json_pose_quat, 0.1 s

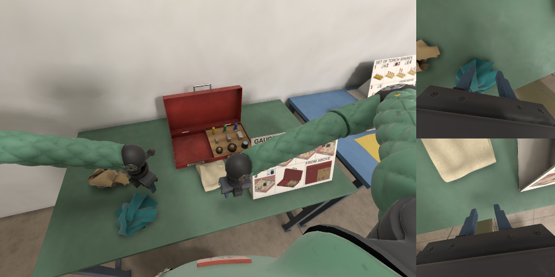R 400 -190 106, 0 0 -100, -4 -100 0, 37. L 511 140 119, -1 0 -100, -73 -69 0, 48. Base. Head -14 49. Camera 139 -21 795, 63 -16 -76, -25 -97 0
{"right": {"position": [0.400, -0.190, 0.106], "rotation": [0.001, 1.000, -0.018, -0.001], "gripper": 0.037}, "left": {"position": [0.511, 0.140, 0.119], "rotation": [0.001, -0.919, 0.395, 0.004], "gripper": 0.048}, "base": [0.000, 0.000, 0.000], "head": [-0.249, 0.849]}

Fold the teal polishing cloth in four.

{"right": {"position": [0.405, -0.164, 0.106], "rotation": [0.001, 1.000, -0.022, -0.002]}, "left": {"position": [0.507, 0.167, 0.118], "rotation": [0.001, -0.944, 0.330, 0.000], "gripper": 0.045}}
